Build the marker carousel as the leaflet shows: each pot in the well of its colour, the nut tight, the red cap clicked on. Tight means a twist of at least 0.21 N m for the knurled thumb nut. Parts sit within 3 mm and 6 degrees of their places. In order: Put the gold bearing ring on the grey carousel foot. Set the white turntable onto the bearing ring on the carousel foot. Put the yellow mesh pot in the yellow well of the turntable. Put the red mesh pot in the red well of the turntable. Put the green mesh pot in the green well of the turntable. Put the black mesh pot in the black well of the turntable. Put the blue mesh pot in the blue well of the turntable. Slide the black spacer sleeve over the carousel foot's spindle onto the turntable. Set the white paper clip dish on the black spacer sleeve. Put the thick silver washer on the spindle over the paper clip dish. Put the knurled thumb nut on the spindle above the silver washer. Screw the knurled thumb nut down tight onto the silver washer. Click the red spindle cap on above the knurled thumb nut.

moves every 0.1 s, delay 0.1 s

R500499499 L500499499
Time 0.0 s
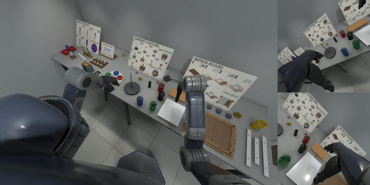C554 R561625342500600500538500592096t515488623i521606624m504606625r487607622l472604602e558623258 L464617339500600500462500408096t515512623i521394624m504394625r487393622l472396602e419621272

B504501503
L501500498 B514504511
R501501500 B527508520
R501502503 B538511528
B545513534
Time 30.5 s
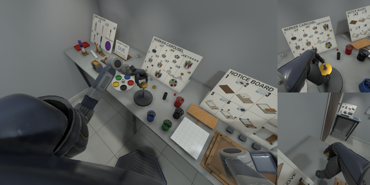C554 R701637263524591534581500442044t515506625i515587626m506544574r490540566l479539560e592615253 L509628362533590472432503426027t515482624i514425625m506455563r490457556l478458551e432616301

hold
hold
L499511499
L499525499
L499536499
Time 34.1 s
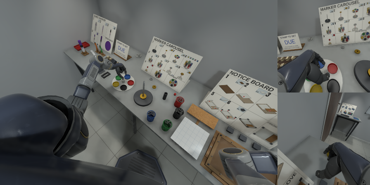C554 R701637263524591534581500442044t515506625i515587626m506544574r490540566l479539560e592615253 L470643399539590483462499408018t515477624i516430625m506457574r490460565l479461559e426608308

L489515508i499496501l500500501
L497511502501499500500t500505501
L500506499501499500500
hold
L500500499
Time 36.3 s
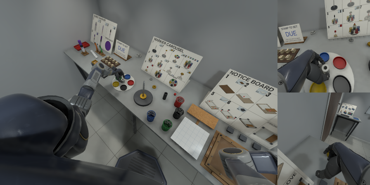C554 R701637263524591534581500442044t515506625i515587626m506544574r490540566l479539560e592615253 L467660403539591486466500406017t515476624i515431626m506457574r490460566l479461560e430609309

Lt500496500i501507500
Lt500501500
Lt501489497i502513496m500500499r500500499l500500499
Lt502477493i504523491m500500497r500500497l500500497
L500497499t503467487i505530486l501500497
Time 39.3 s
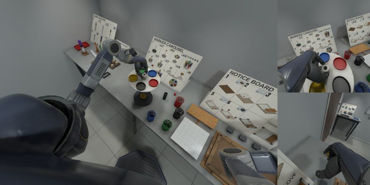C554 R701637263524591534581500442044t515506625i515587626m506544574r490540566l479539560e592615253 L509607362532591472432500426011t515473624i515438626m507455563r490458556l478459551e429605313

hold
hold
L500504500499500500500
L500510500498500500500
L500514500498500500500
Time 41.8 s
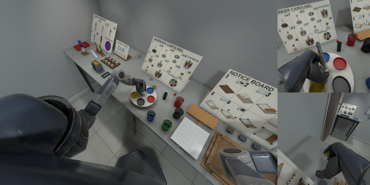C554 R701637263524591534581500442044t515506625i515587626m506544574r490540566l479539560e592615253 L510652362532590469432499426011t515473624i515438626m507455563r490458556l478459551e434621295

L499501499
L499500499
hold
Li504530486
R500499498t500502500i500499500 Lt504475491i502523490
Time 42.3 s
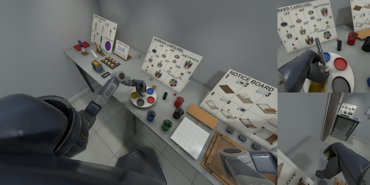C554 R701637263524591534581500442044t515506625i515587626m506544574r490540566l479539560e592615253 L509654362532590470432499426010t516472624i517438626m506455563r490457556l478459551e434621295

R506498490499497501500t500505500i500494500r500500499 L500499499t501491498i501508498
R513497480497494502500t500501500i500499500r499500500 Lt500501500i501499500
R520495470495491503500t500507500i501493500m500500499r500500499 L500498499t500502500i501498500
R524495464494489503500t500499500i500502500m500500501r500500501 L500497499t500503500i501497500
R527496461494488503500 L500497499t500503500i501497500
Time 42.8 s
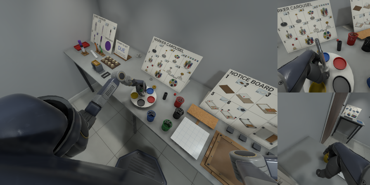C554 R706636256519593532586500449038t515510625i515583626m506544574r490540566l479539559e599612251 L510653362532590469432499426014t516475625i517435626m507455563r490457556l478459551e434621295

R526499462494489503500m500500501 L499496500t500507500i500491500m500501505r500502503l500501501
R519504470495491502500 L496489502t499504500i498493500m500500506r500501503l501502505
R512510480496494501500 L493481504m500500506r500502507l500501504
R506511490 L484472509m500500506r500500504l500501503
R501508497 L474466514501498500500t500499500m500501505r500500504l500500502
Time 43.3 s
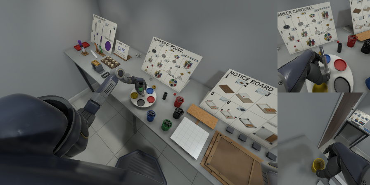C554 R718639238508597525594501466041t515509625i515585626m506544575r490540566l479539560e612602241 L508647364532590470432499426024t515480625i516427626m506456570r490459562l478460555e433620297

R498504500500500499500 L464469512503496500500r500500502
R498501500 L457475508504495501500r500500502l501500502
L453479504505493501500r500500502e483498488
L453481502506493501500l500500502e483499485
L453483502505493502500r500501501l500500502
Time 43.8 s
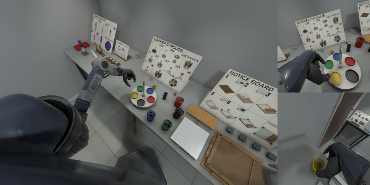C554 R719641238509597524594500466041t515509625i515585626m506544575r490540566l479539560e612603240 L489633369533592478439503421022t515479625i515427626m507457574r490459565l479461558e426617295

L452483502505492502500
L452483502505492502500
L453483502505492502500
L453482502505492503500e486495491
L453482502505492503500e485493492
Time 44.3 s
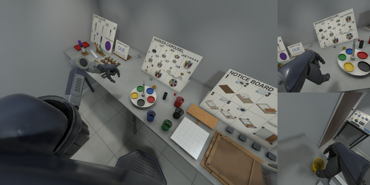C554 R719641238509597524594500466041t515509625i515585626m506544575r490540566l479539560e612603240 L461623371532595494452511413022t515479625i515427626m507457574r490460566l478461560e419617288

L452482502505492503500
L454483502505492503500
L461486502504493503500
L469489501503495502500
L479493500502497501500
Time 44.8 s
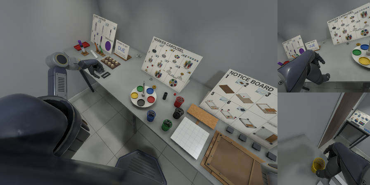C554 R719641238509597524594500466041t515509625i515585626m506544575r490540566l479539560e612603240 L438615373527596506464516408022t515479625i515427626m507457574r490460566l478461560e413614284

L487495500501498501500
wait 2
L500500499
hold
R499500499
R499506499
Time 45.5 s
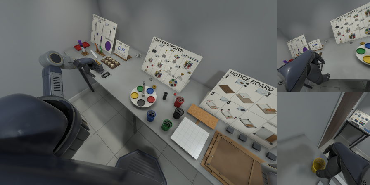C554 R719641238509597524594500466041t515509625i515585626m506544575r490540566l479539560e612603240 L433613373525596508466517407022t515479625i515427626m507457574r490460566l478461560e411613283

R499513499
R499520500
R500524500
R500519499
R499510499
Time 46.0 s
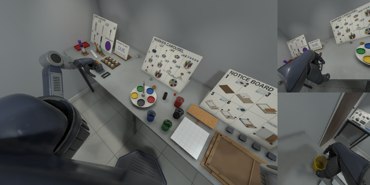C554 R719649238509597524594500466041t515509625i515585626m506544575r490540566l479539560e611604239 L433613373525596508466517407022t515479625i515427626m507457574r490460566l478461560e412613283

R499504499
hold
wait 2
Rt500503500i500496500
R499499500
Rt500504500i500496500
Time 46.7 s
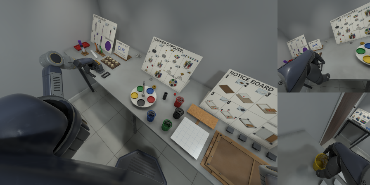C554 R719652238509597524594500466041t515509625i515585626m506544575r490540566l479539560e611605239 L433613373525596508466517407022t515479625i515427626m507457574r490460566l478461560e411613283

Ri500496500
Rt500503500i500495500
Rt500503500i500495500
Rt500501500i500498500
Rt500506499i500493499m500500498r500500498l500500499
Rt500512498i501488498m500500497r500500497l500500497
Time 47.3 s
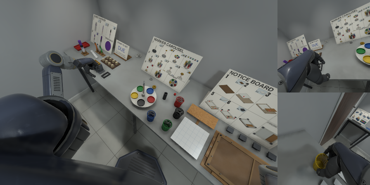C554 R719652238509597524594500466034t515512625i515578626m506544575r490540566l479539560e611605239 L433613373525596508466517407022t515479625i515427626m507457574r490460566l478461560e411613283

Rt501514498i502486498m500500497r500500497l501500497
R500492499t501516498i502484498m500500497r500500497
R500480499m500500497r500500497l501501498
R497466501m500500497r500500497l500500498
R492455504500499500500i501485497m500500497r500500497l500500498
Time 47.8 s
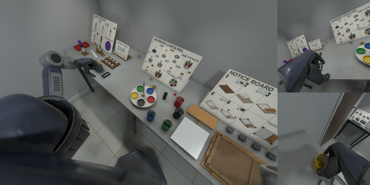C554 R719649238509597524594500466032t515514624i515576626m506544570r490540562l479540556e611604239 L433613373525596508466517407022t515479625i515427626m507457574r490460566l478461560e411613283

R483453508500498500500m500500497r500500497l500500498
R472460514500496500500
R462472520500495501500m500500497r500501498l500501498
R456482524500495501500
R454489525500494501500
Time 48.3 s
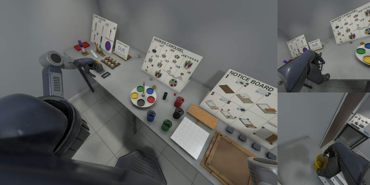C554 R707627245508597525595499470032t515513624i515576625m506544566r490540558l479540553e606608246 L433613373525596508466517407022t515479625i515427626m507457574r490460566l478461560e412613283

R453493525500494501500m500501498r499501499l500501499
R452494524500494501500
R452494524500494501500
R453494525500494501500r500501499
R453494526500494501500
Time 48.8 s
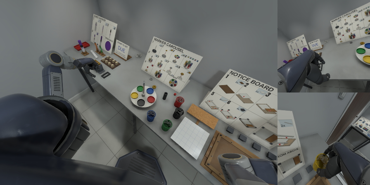C554 R685623257506597525598499479032t515513624i515576625m506545563r490542557l478542551e590618249 L433613373525596508466517407022t515479625i515427626m507457574r490460566l478461560e412613283

R453493525500494501500
R453493525501494501500
R453494525501494501500
R453494525500494501500
R453494525500495501500
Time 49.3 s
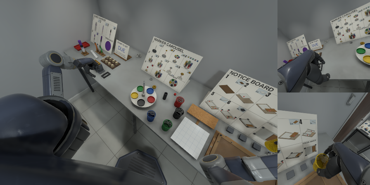C554 R656619272503597526600499491032t515513624i515576625m506545563r490542556l478542551e576625248 L433613373525596508466517407022t515479625i515427626m507457574r490460566l478461560e412613283

R453494525500495501500
R453494525500494501500
R453493525500494501500
R453493525500494501500
R453493524500494501500
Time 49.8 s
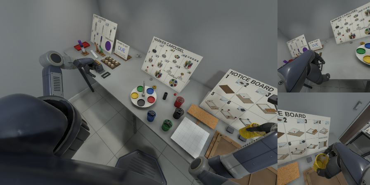C554 R631615286500597526600499501032t515513624i515576625m506545563r490542556l478542551e566628245 L433613373526596508466517407022t515479625i515427626m507457574r490460566l478461560e412613283

R454493524500494501500
R454493525500494501500
R454493525500495501500
R454494525500495501500
R454494525500494501500e488496513
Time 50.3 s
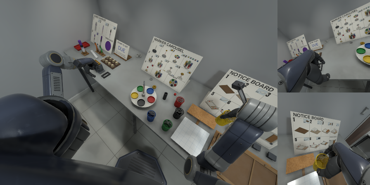C554 R607612299498597525599500510032t515513624i515576625m506545563r490542556l478542551e561628248 L433613373526596508466517407022t515479625i515427626m507457574r490460566l478461560e412613283

R454493524500494500500e477494516
R454492524500494500500e469492517
R454493524500494501500e468491516
R455493524500494501500e470490514
R455493524500494501500e473489513
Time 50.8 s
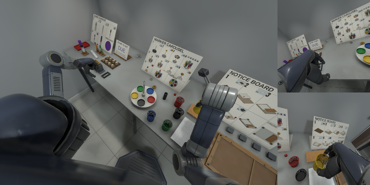C554 R579608314494597525598500522032t515513624i515576625m506545563r490542556l478542551e549625255 L433613373526596508466517407022t515479625i515427626m507457574r490460566l478461560e412613283

R455492525501494500500e472488511
R455492524501495500500e466486509
R454493524500495501500e460483506
R454493524500494500500e459480503
R454492524501494500500e459478501
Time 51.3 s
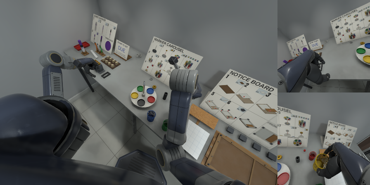C554 R554604328491597524595501532032t515513624i515576625m506545563r490542556l478542551e531617261 L433613373526596508466517407022t515479625i515427626m507457574r490460566l478461560e412613283

R454492524501494500500e459475499
R454493524500494500500e466475500
R454493524500495500500e477477505
R455492524501495501500e484478508
R455492524501494501500
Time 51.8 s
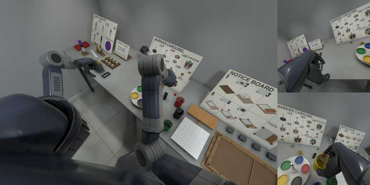C554 R528601342489597522591500542032t515513624i515576625m506545563r490542556l478542551e512604262 L434613373526596508466517407022t515479625i515427626m507457574r490460566l478461560e412613283

R455493524501494500500
R455495524501494500500
R465497518
R484498508500498501500
hold
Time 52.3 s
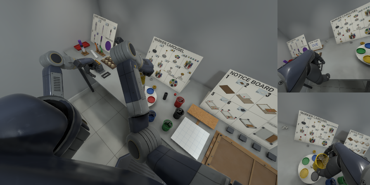C554 R504598355487597522587500550032t515513624i515576625m506545563r490542556l478542551e506592267 L434613373526596508466517407022t515479625i515427626m507457574r490460566l478461560e413613283

hold
hold
R501499498501500500500
R498502500
R485512507500498500500
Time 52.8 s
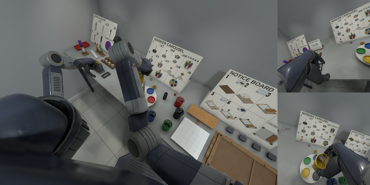C554 R503598355486597522586501551032t515513624i515576625m506545563r490542556l478542551e506592267 L434613373526596508466517407022t515479625i515427626m507457574r490460566l478461560e412613283

R474525514500497500500
R478539511500498500500
R489548505
R497552500
R500551498501499501500e506519490
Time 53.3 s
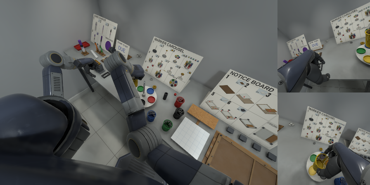C554 R494614360486597521585500553032t515513624i515576625m506545563r490542556l478542551e508594267 L434613373526596508466517407022t515479625i515427626m507457574r490460566l478461560e413613283

R501544498t500516498r500501499
R500533498
R501522498
R501513499
R501506499
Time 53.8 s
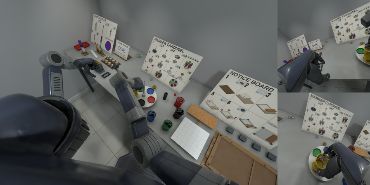C554 R494636360485597522584501554032t515513624i515576625m506545563r490543556l478542551e511601263 L434613373526596508466517407022t515479625i515427626m507457574r490460566l478461560e413613283

hold
hold
R500499498
hold
R501502499500500499500
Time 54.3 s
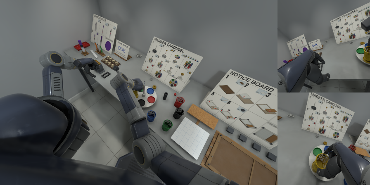C554 R494638360485597522584501554032t515513624i515576625m506545563r490543556l478542551e511602263 L434613373526596508466517407022t515479625i515427626m507457574r490460566l478461560e413613283

R502507500
R502511500
R501512499
R501509499
R501506499
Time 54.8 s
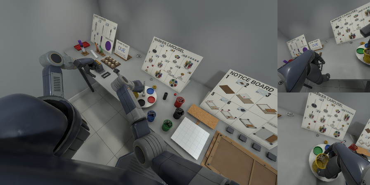C554 R494643361486597521584500554032t515514624i515576625m506545563r490543556l478542551e512603263 L434613373526596508466517407022t515479625i515427626m507457574r490460566l478461560e412613283

hold
R501501498
hold
hold
R500499499t500512499i501489498
Rt500504500i500496500
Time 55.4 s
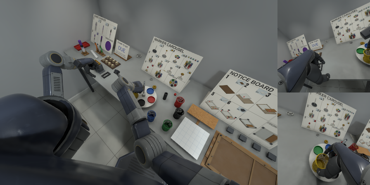C554 R494644361486597522584500554032t515513624i515576625m506545563r490543556l478542551e512603263 L434613373526596508466517407022t515479625i515427626m507457574r490460566l478461560e413613283

R501498499t500499500i500501500
R501495498t500498500i500502500
R500486498t500497500i500503500
R500475499t500496500i500504500
R500460499t500495500i500506500m500499505r500498504l500499501
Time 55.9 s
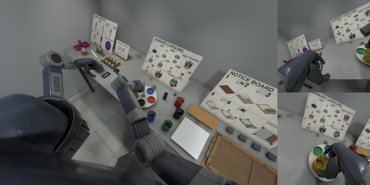C554 R494640361486597521584500554037t515510625i515580625m506545563r490543556l478542551e512603263 L434613373526596508466517407022t515479625i515427626m507457574r490460566l478461560e412613283

R501449499t500498500m500500506r500499504l501498505
R502444498m500500506r500498507l500499504
R505445497500500499500m500500506l500499503e489479508
R518454495498499498500t500501500m500499505r500500503l500500502
R533467493497497498500r500500502
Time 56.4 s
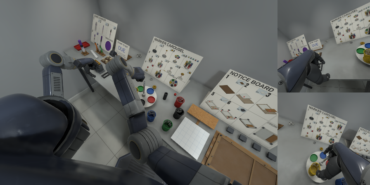C554 R496613360487597521584499554042t515508625i515585625m506544571r490540563l478540556e508595266 L434613373526596508466517407022t515479625i515427626m507457574r490460566l478461560e413613283

R545488492497496498500m500500502r500500502l501500502
R551507490496495498500r500500502
R552517489496495497500r500500502l500500502
R551520490496496497500
R550520490496496497500e517520494 L500499499501499500500
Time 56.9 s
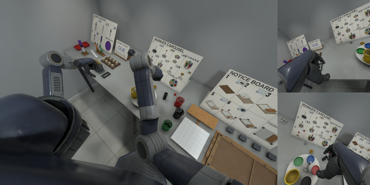C554 R519611356489598514580500560041t515508624i515585625m506544574r490541566l479540558e513602266 L434613373526596508466517407022t515479625i515427626m507457574r490460566l478461560e412613283

R550519490497495497500l501499501e517518494
R550519490497495497500e519517495 L500499498500500500500
R551520490497496497500e520516496
R551520489496496496500e519515496
R551520490497496496500e519513496
